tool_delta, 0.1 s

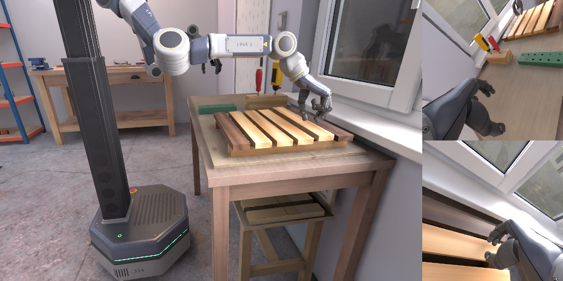R 310 207 674, 0 100 0, 99 0 -16, 19, tips 15 29 125, 24 64 126, 6 63 126, -10 41 66, -22 39 59. L -6 126 1330, 0 100 0, -90 0 45, 68, tips 15 -5 125, 24 -88 125, 6 -88 125, -10 -41 66, -21 -39 59. Base. Camera 1065, -1 39 92, 100 2 0

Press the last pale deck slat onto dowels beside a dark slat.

R470510504500500517493t500502500i500499500m500499500r500500500l500500500 L500500500500500500499t500501500i500500500m500500500r500500500l500500500
